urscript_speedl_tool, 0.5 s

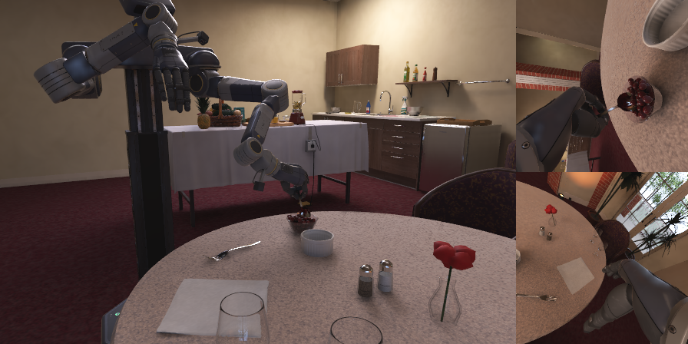R -185 12 848, 0 100 0, 39 0 -92, 96, tips 15 -12 123, 21 106 124, 4 106 125, -13 107 122, -28 104 102. L 121 305 1107, 20 78 59, -98 13 16, 0, tips 21 -49 120, 21 -57 123, 8 -33 95, -11 -44 110, -28 -83 109. Camera 409, 0 20 98, 100 1 0

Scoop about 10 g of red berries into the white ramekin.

speedl(in_tool([0.000, 0.000, 0.000, 0.00, 0.00, 0.00]), a=5) # right
rq_move(0) # right
set_thumb([0.000, 0.000, 0.000]) # right
set_index([0.000, 0.000, 0.000]) # right
set_middle([0.000, 0.000, 0.000]) # right
set_ring([0.000, 0.000, 0.000]) # right
set_little([0.000, 0.000, 0.000]) # right
speedl(in_tool([-0.005, -0.004, 0.034, -0.17, 0.53, 0.05]), a=5) # left
rq_move(255) # left
set_thumb([0.000, 0.000, 0.000]) # left
set_index([0.000, 0.000, 0.000]) # left
set_middle([0.000, 0.000, 0.000]) # left
set_ring([0.000, 0.000, 0.000]) # left
set_little([0.000, 0.000, 0.000]) # left
